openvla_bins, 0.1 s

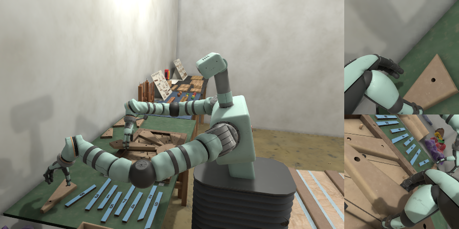R -228 157 1286, -4 94 33, -17 32 -93, 61, tips 13 4 105, 18 76 106, 3 79 105. L -450 270 965, -3 95 32, 98 10 -19, 66, tips 13 0 105, 18 -79 105, 3 -79 106. Base. Camera 638, 4 -95 -32

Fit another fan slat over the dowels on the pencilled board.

132 133 116 129 106 120 145 128 128 128 128 128 128 128 128 128 128 128 128 128 128 128 212 128 128 128 128 128 128 128 128 128 128 128 128
